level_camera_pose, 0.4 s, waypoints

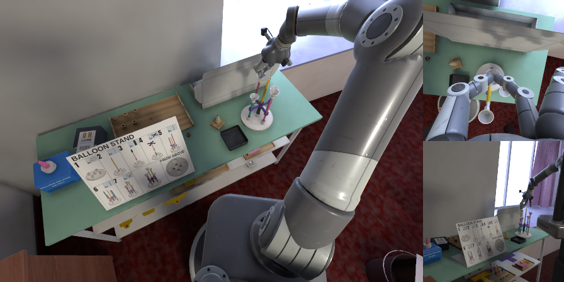R 229 642 718, -15 95 28, 86 -2 52, 0, tips 0 -12 176, 30 124 158, 0 9 179, -30 125 157. Camera 938, 0 87 49, 100 0 0
R557661430485595528586498552000t500500500i500500500m500500500r500500500

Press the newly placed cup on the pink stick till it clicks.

R557663430t500510496i500487510m500485493r500491507
